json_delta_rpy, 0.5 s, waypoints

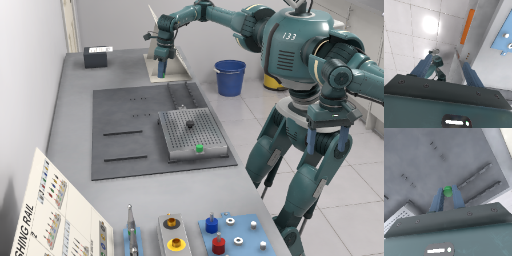R 375 -398 125, 10 -11 -99, -71 -71 1, 21. L 293 442 173, 0 0 -100, 94 -34 0, 75. Base. Camera 1119 1200 785, -43 -78 -46, -87 49 -1

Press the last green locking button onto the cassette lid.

{"right": {"position": {"x": 8.0, "y": 185.1, "z": -8.6}, "rotation": {"roll": 0.5, "pitch": 0.2, "yaw": 5.8}, "grip": 0.11}, "left": {"position": {"x": -0.3, "y": -0.1, "z": -0.3}, "rotation": {"roll": -0.1, "pitch": 0.0, "yaw": 0.0}}, "base": {"forward": 0.1, "left": 0.2, "turn_left": 0.0}}
